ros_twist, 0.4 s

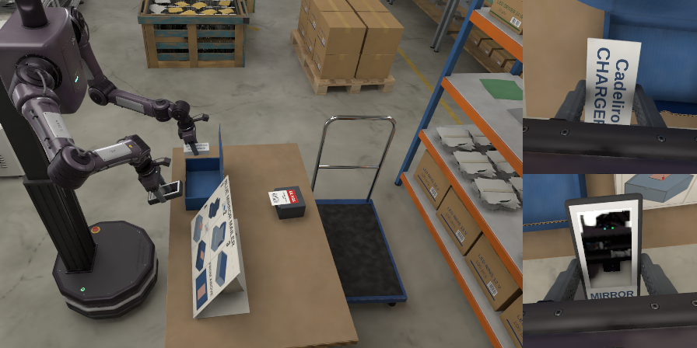R 393 -215 169, 34 0 -94, -1 -100 0, 69. L 518 62 150, 24 0 -97, 1 -100 0, 53. Base. Camera 565 -1280 1288, 14 71 -69, 99 -13 6

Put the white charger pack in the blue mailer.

right_twist: {linear: {x: 0.001, y: -0.001, z: 0.000}, angular: {x: 0.00, y: 0.00, z: 0.00}}
right_gripper: {position: 0.061}
left_twist: {linear: {x: 0.080, y: -0.093, z: -0.123}, angular: {x: 0.00, y: 0.08, z: 0.00}}
left_gripper: {position: 0.046}
cmd_vel: {linear: {x: 0.000, y: 0.000}, angular: {z: 0.000}}
